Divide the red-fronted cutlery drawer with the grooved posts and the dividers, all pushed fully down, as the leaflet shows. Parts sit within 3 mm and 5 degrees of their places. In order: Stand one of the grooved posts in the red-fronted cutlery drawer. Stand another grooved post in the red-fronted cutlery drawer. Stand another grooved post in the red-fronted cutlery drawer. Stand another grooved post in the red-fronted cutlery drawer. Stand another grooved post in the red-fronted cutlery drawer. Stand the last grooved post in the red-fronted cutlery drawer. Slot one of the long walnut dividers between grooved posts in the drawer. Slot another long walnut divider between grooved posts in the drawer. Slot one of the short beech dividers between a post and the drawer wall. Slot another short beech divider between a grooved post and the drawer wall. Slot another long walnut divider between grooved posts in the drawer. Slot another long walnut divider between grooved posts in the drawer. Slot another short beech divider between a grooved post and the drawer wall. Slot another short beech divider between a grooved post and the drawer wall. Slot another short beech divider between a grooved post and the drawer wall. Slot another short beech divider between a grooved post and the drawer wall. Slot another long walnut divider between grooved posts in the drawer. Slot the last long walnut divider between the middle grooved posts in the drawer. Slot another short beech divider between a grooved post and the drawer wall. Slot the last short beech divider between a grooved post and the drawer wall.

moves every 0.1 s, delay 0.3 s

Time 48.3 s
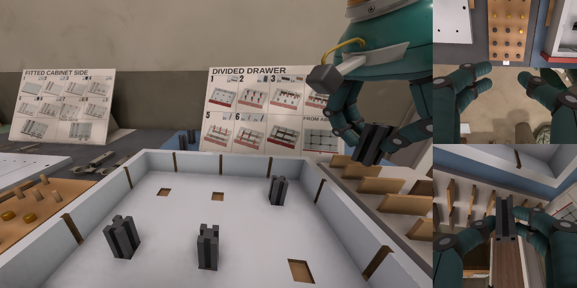C524 R555517290543589515470498595015t500484644i512517646m488516646e600443287 L414492266500600500599500487031t500525646i512476647m488477647e374441203 E485523

R464524475500509501500
R471533479500509501500
R480535486500509501500
R489531493500509501500
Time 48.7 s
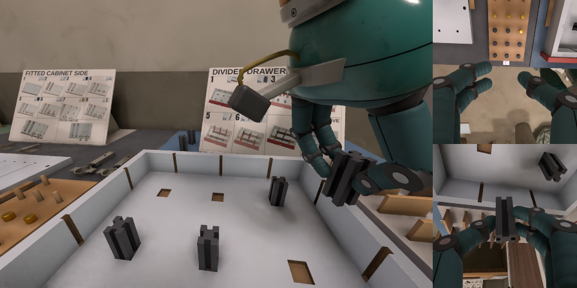C524 R534523275544589509485497599015t500484644i512517646m488516646e575445296 L414492266500600500599500487031t500525646i512476647m488477647e374441203 E485523

R496524497500509501500
R499516499500508501500
R500508500500505500500
hold
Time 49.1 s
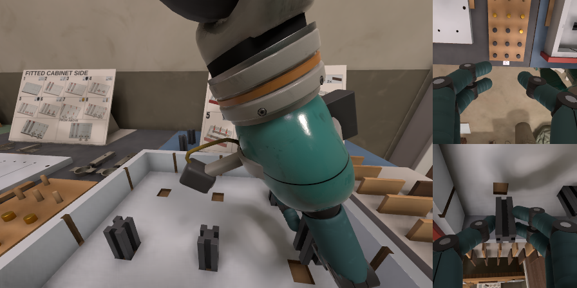C524 R527537270545589502499497600015t500484644i512517646m488516646e561456300 L414492266500600500599500487031t500525646i512476647m488477647e374441203 E485523

hold
hold
R500501500
R499502500
R499503499500500501500
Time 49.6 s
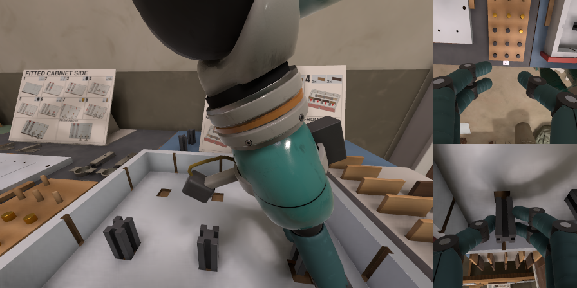C524 R527540270545589500506498600015t500484644i512517646m488516646e561459300 L414492266500600500599500487031t500525646i512476647m488477647e374441203 E485523

R499503498
R499503499
R499503500
R500503500
